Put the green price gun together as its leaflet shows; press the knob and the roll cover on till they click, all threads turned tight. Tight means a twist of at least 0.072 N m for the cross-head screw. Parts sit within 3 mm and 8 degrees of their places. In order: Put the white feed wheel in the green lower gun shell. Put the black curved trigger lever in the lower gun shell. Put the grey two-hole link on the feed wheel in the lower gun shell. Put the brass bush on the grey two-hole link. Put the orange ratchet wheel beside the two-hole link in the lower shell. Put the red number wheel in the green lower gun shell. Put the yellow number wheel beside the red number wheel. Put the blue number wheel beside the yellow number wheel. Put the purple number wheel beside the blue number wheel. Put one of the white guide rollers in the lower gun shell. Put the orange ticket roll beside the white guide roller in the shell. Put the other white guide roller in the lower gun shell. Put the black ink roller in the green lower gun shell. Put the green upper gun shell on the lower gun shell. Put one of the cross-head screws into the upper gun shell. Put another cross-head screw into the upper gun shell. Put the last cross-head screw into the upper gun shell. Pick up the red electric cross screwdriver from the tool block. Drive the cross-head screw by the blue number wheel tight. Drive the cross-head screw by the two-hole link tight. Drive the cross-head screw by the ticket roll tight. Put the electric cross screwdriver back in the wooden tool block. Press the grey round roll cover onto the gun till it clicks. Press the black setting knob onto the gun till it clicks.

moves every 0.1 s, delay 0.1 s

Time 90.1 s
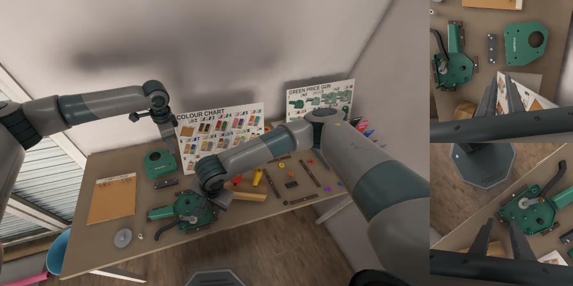C549 R503664312499600501413499549036e586584338 L454644366500600500456500590018e382568321

R579495506
R578496509e582476468
R577498514e579474462
R576499518e575473457
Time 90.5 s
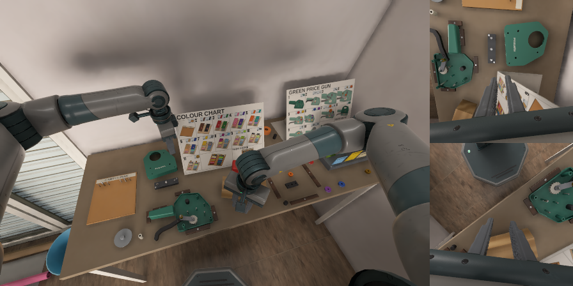C549 R529662315499600500413499549036e614577328 L454644366500600500456500590018e382568321

R574501524e568475454
R571502529e559476454
R568505536
R564507541
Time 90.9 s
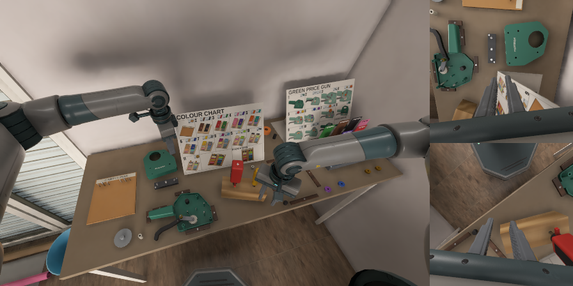C549 R554663324500600500413500549036e636569312 L454644366500600500456500590018e382568321

R560509547
R555510551
R551512555
R548515557
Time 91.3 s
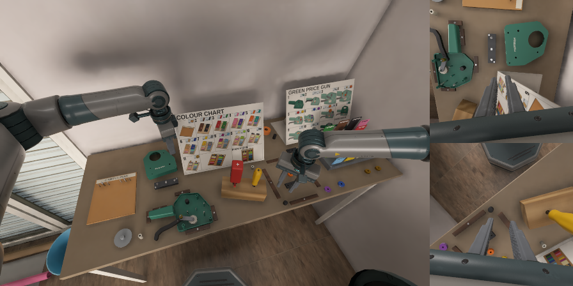C549 R574667341500600499413500549036e643565304 L454645367500600500456500590018e382569321

R544520558e493502509
R539525555
R529531544
R518534530
